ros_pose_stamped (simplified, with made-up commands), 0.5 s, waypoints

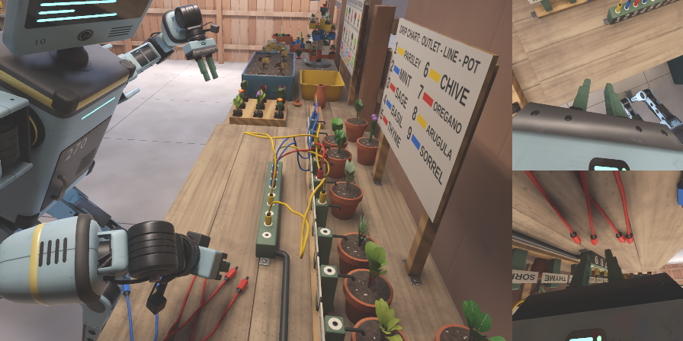R 564 -336 865, 30 61 -73, -94 31 -12, 27. L 404 339 1065, 38 -25 -89, -55 -83 -1, 27. Base. Camera 690 -810 1370, -9 86 -50, 99 11 2
right_pose: {position: {x: 0.5637, y: -0.3358, z: 0.8650}, orientation: {x: -0.563, y: 0.741, z: 0.164, w: 0.327}}
right_gripper: {position: 0.0274}
left_pose: {position: {x: 0.4040, y: 0.3385, z: 1.0655}, orientation: {x: 0.931, y: -0.281, z: 0.226, w: 0.064}}
left_gripper: {position: 0.0267}
base: {forward: 0.0000, left: 0.0000, turn_left: 0.000}

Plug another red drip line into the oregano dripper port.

right_pose: {position: {x: 0.5752, y: -0.3341, z: 0.8502}, orientation: {x: -0.496, y: 0.781, z: 0.202, w: 0.323}}
left_pose: {position: {x: 0.4044, y: 0.3385, z: 1.0653}, orientation: {x: 0.931, y: -0.281, z: 0.226, w: 0.064}}
